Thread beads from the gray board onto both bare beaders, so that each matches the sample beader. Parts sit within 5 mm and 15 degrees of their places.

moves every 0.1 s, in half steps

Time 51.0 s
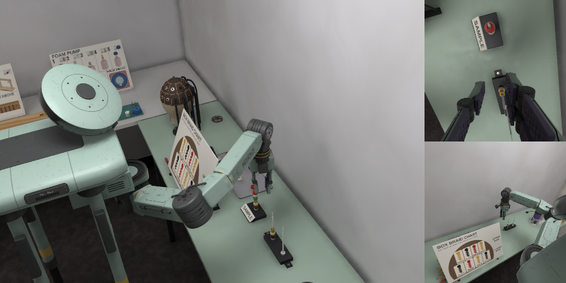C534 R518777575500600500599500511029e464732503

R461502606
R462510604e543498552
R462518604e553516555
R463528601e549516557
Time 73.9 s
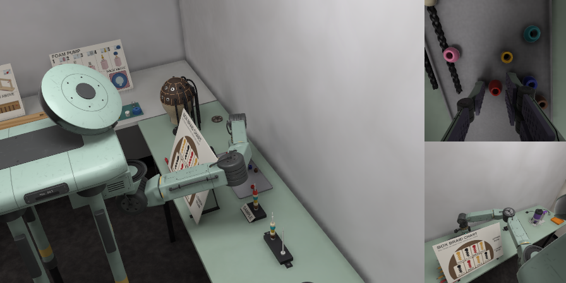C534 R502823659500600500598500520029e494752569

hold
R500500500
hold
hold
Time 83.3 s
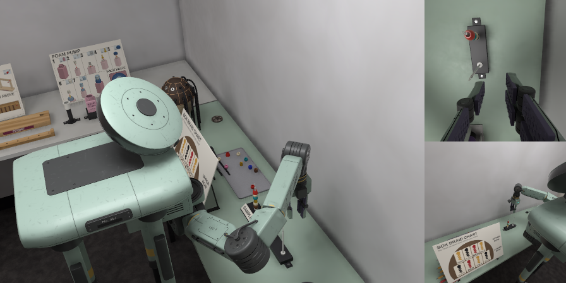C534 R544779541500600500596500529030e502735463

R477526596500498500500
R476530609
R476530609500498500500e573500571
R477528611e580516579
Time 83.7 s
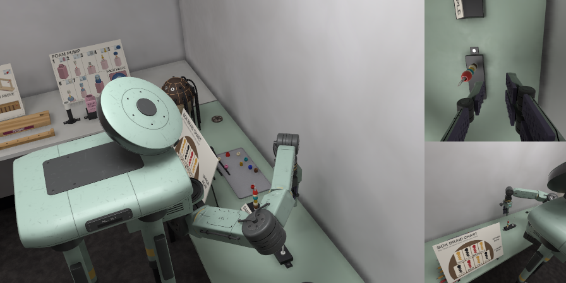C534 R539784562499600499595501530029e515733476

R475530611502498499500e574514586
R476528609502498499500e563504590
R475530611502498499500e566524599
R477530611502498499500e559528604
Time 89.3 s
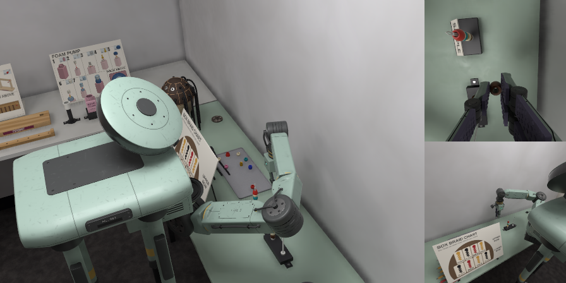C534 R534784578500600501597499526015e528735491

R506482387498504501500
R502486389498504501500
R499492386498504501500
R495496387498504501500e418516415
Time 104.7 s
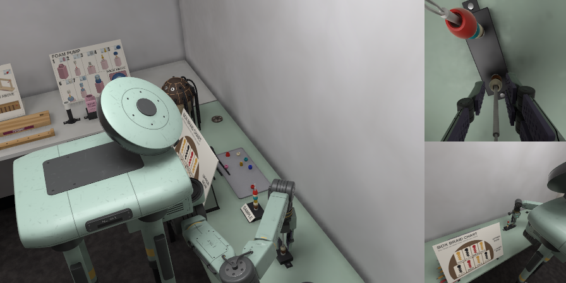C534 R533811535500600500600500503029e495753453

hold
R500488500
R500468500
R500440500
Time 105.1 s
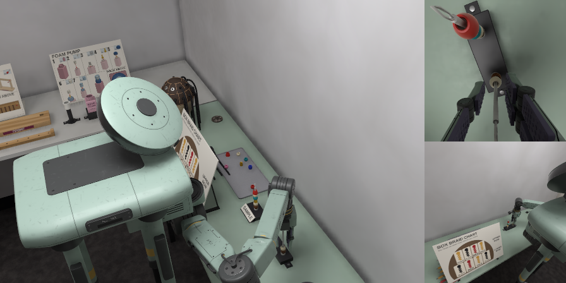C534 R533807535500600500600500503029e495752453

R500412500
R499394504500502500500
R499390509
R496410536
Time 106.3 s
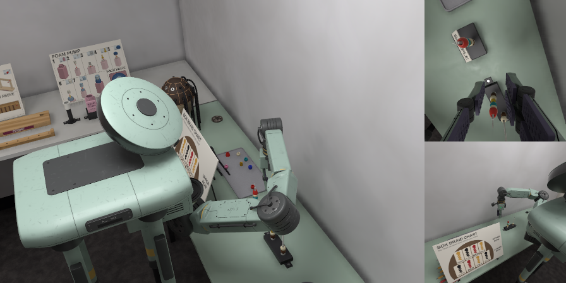C534 R528780582500600499600500494029e525731489

R484508614e560512612
R481514611502504499500e547508611
R478520610502506499500e534502611
R477524611502506499500e536522615
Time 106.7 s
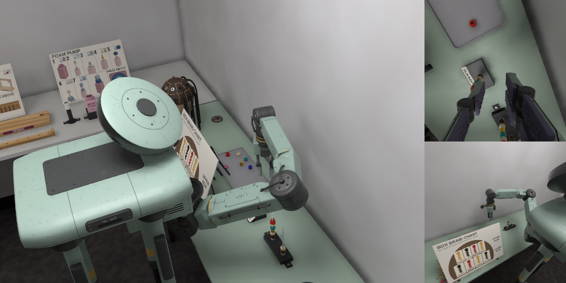C534 R524783605500600499599500490029e535732513

R475528607502506499500e528528611
R471534608502506499500e517520611
R468538605502506499500
R467540602502506499500
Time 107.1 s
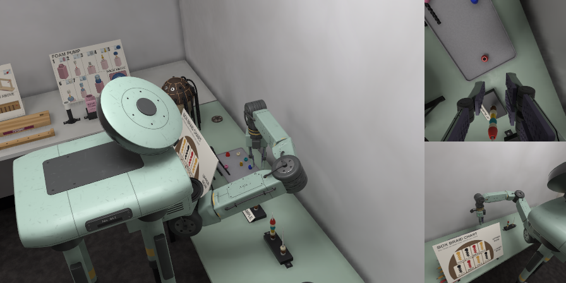C534 R518791627500600499599500486029e539736537

R467544602502506499500
R468546599502504499500
R466546600502504499500
R464546600502506499500
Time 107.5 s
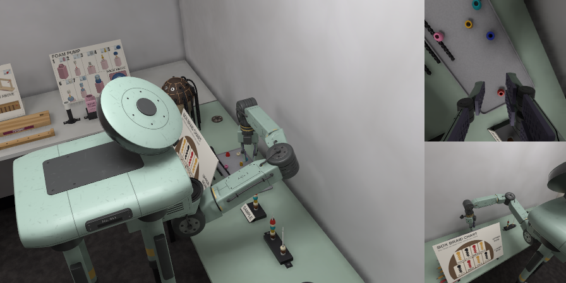C534 R511800648500600499598500482029e536739559

R464548600502506499500
R469550595502506499500
R472554587504506499500
R479552565
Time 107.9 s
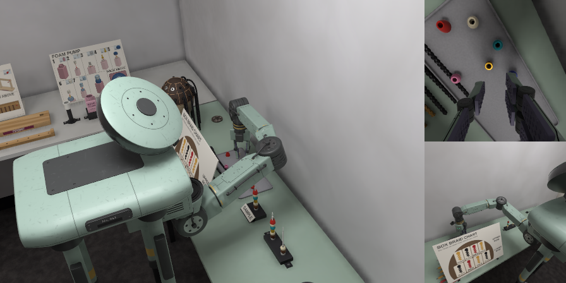C534 R504810667500600499598500478029e529746579

R490546536502504499500
R497532516
R499514504
hold
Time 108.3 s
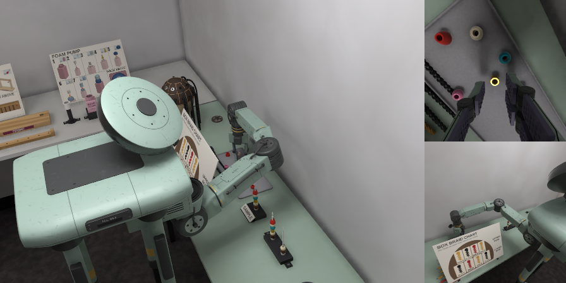C534 R503816670500600499597500476029e526749584

R502500499
hold
hold
R498512501
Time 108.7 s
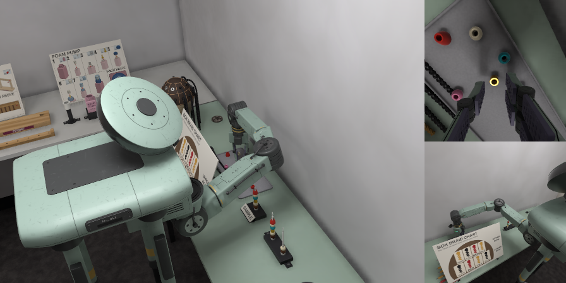C534 R503816670500600500597500476029e527749583

R499524503
R499530503
R499528503
R498520501
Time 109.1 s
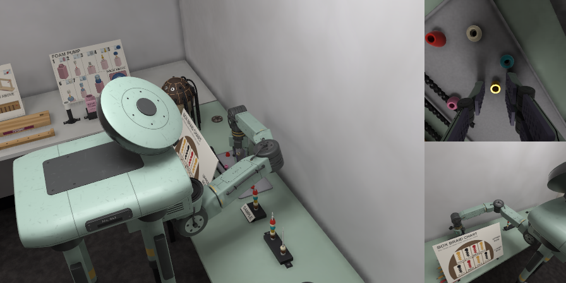C534 R503822671500600500597500476029e527752584

R500512500
hold
hold
R500500500500500500471
hold
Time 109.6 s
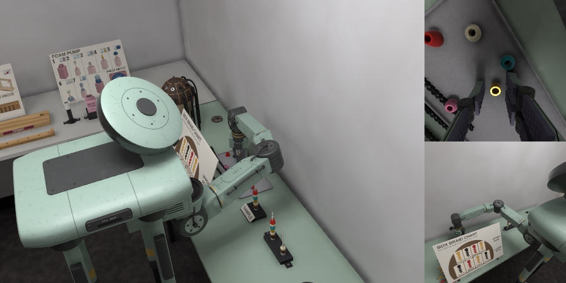C534 R503823671500600500597500476029e527753584

hold
hold
hold
hold
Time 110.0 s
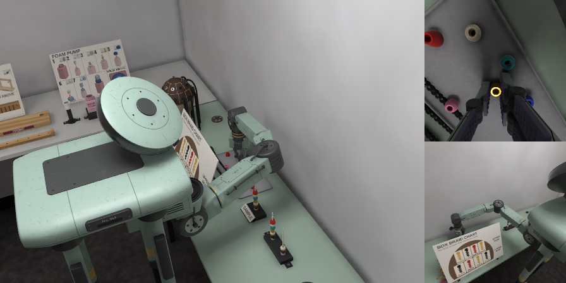C534 R503823671500600500597500476012e527753584

hold
hold
R500496500
R500478500
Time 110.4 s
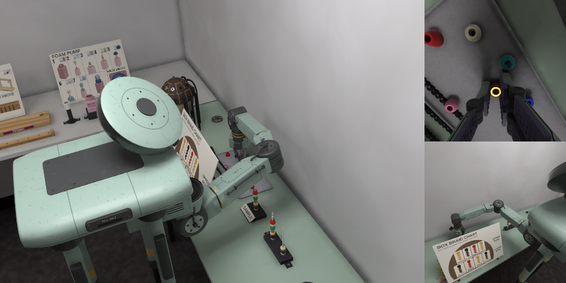C534 R503823671500600500597500476012e527753584

R502456493
R507434468500498500500
R514424439
R519424417500496500500
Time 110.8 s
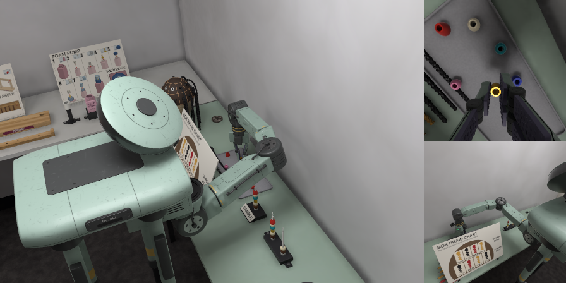C534 R504811665500600500597500477012e529746578

R521432405
R522440403498496501500
R522440403
R521444401498496501500
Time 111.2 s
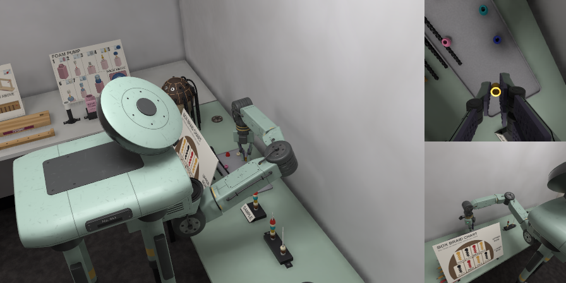C534 R508797645501600501598499480012e535737558

R524448396498496501500e516482398
R525454393497496503500
R526460390497496503500
R523468389498496501500
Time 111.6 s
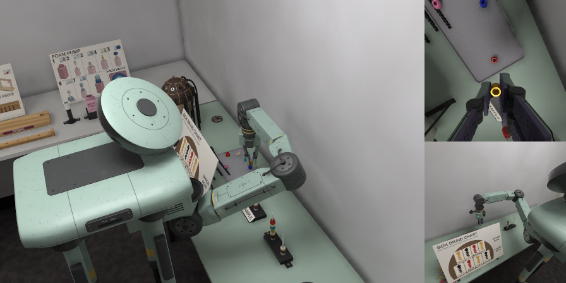C534 R513787623500600501598500483012e538734536

R523474389498496501500
R527482386498496501500
R527488386498496501500
R526494384498496501500
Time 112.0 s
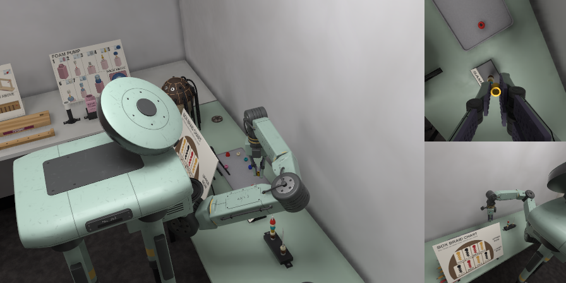C534 R519783600500600501599500485012e536735511

R526498384
R527502386496496501500
R526502384e449522389
R526500384498496501500e431508387
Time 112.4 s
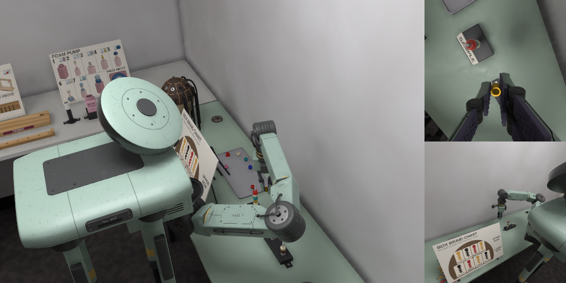C534 R524783576500600500599500488012e528741487

R525500387500496500500e418500392
R526500384498496501500e410500399
R526500384498496501500e402498408
R524500391498496501500e404496424
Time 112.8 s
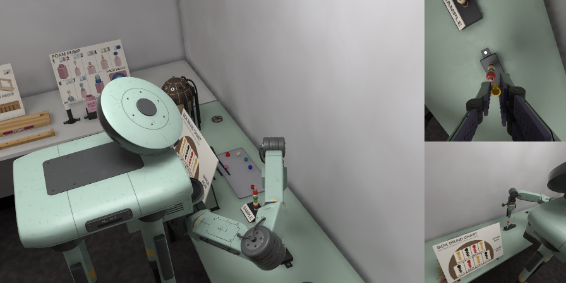C534 R529783552500600500600500491012e509741466

R522500403498496501500e412494440
R517500424e428488460
R511500449500498500500e451492475
R506500476
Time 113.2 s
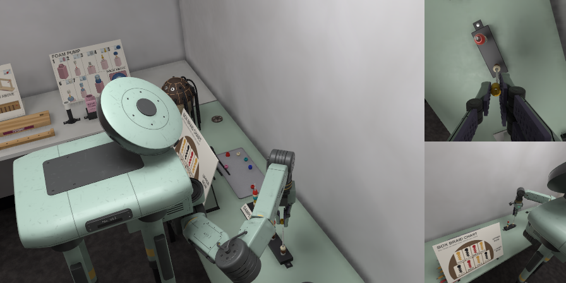C534 R533783535500600500600500493012e494740456

R504500492
hold
hold
R499508503
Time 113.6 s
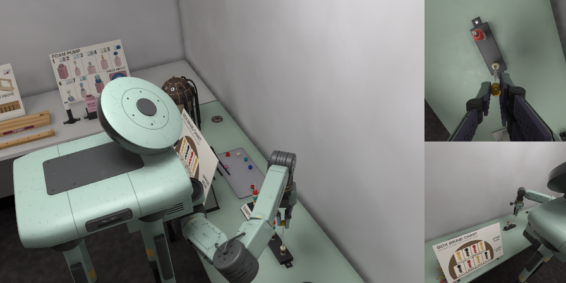C534 R533783534500600500600500493012e493740455

R499518504
R499526504
R501530502
R500538500
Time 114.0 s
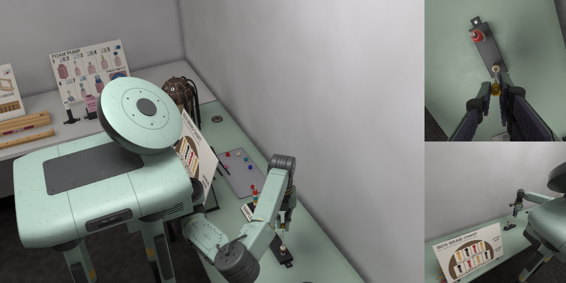C534 R533787535500600500600500493012e494742455

R500546500
R500556500
R500564500
R500564500
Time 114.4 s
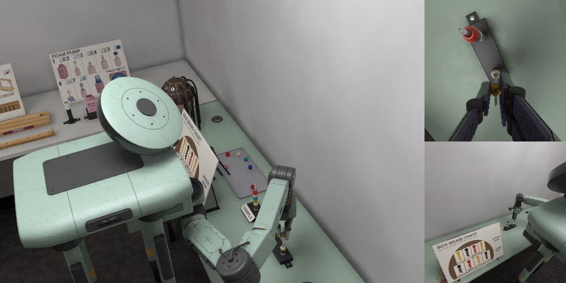C534 R533799535499600500600501493012e494747454

R500558500
R500544500
R500530500
R498514501
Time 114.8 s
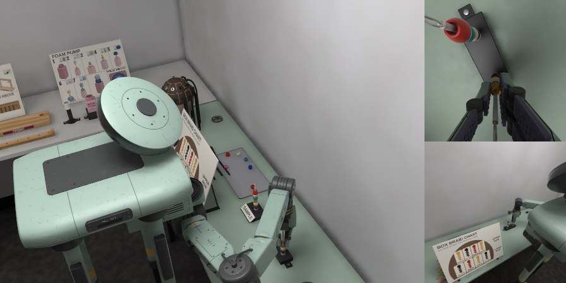C534 R533809535500600500600500493012e495752453

hold
R500500500
hold
R500500500500500500517
hold
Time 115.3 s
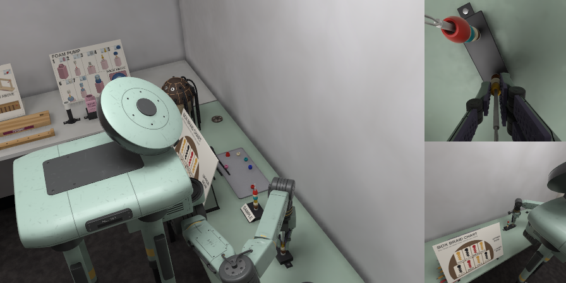C534 R533809535500600500600500493012e495752453

hold
hold
hold
hold
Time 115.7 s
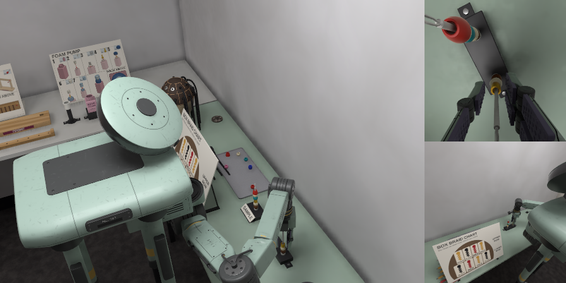C534 R533809535500600500600500493029e495752453

R500496500
R500478500
R502454499
R502424499
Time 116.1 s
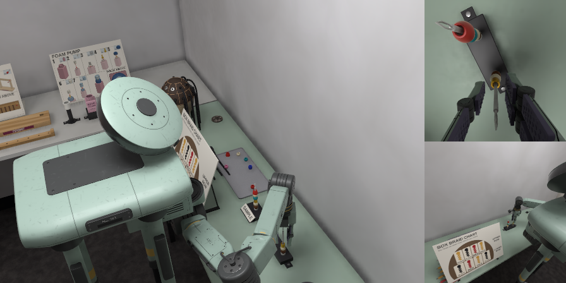C534 R533803535500600500600500493029e494750453

R499400503
R497394514
R495402534498498501500
R489436570498496501500
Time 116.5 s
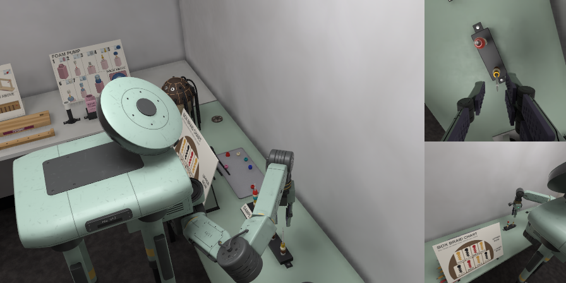C534 R532782540500600500600500494029e496739457

R483470600
R482494613500496500500
R481498618e591484586
R480500616503496501500e589496591
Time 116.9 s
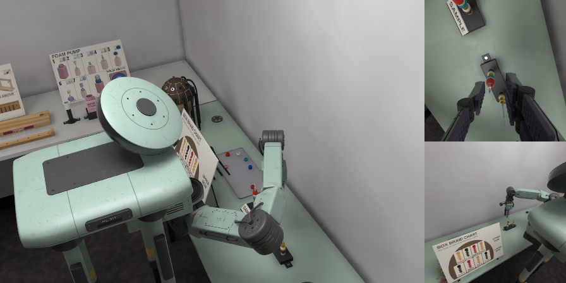C534 R528780563500600499600500497029e511731472

R480502620503496501500e588502602
R479504616500496500500e578500610
R479504616502496499500e569504613
R482508615e563516615
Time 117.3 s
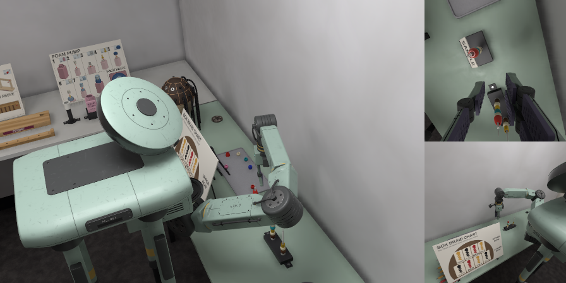C534 R524780587500600499600500500029e528731495

R481512618502496499500e554516619
R482518615
R482522613502496499500
R482526613502496499500
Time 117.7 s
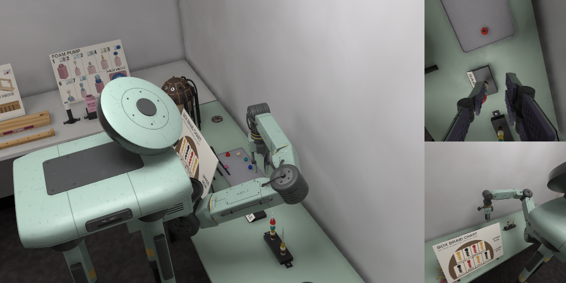C534 R520784611500600499600500502029e536732520

R482532613502496499500
R483536611
R481540611502496499500
R484542608
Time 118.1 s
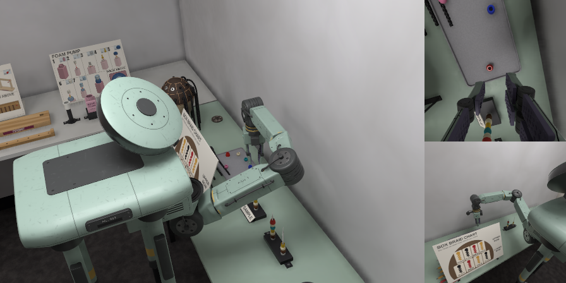C534 R516792635499600499600501505029e537734544

R483546611502496499500
R483546606504496499500
R483546606504496499500
R486546607502496499500
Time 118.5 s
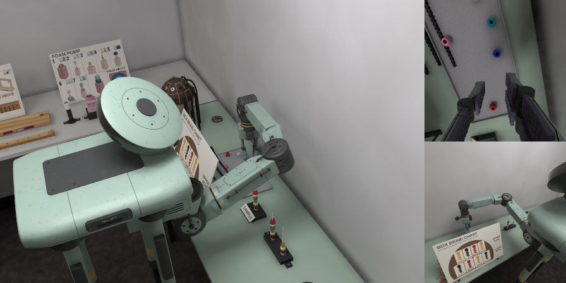C534 R512801657499600499600501508029e533740567

R485548605
R486552597502496499500
R488556585
R493552556503496497500
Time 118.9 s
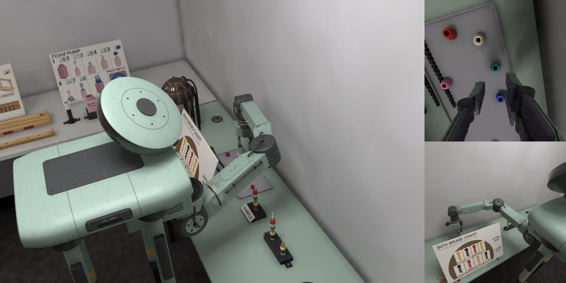C534 R509811676499600499600501510029e524748586

R498542529
R502524510
hold
hold
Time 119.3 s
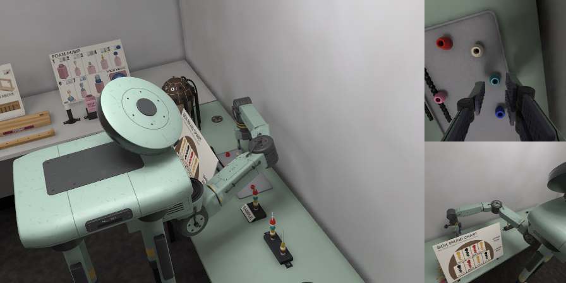C534 R509816678500600500599500511029e522751589

hold
R501512502
R499522503
R499528503
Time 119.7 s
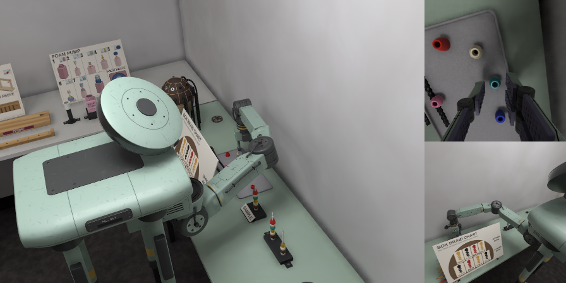C534 R508819679500600500599500511029e522752590

R500524500
R500516500
R500508500
hold
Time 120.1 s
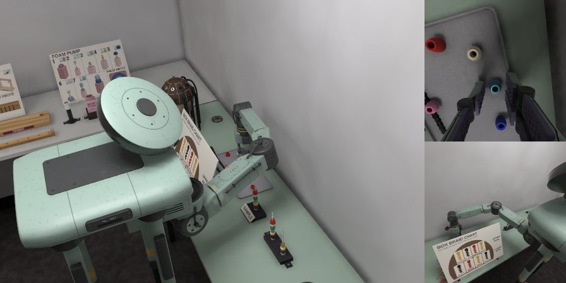C534 R508822679500600500599500511029e523754590

R500502500
R500500500500500500471
hold
R500500500
hold
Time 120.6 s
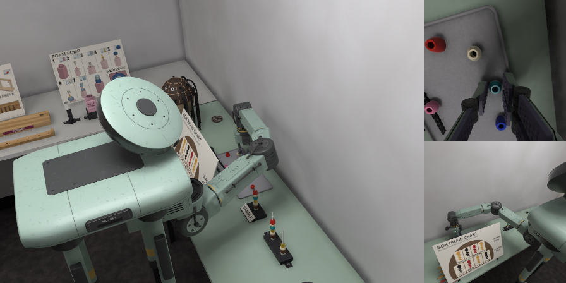C534 R508822679500600500599500511017e523754590

hold
hold
hold
hold
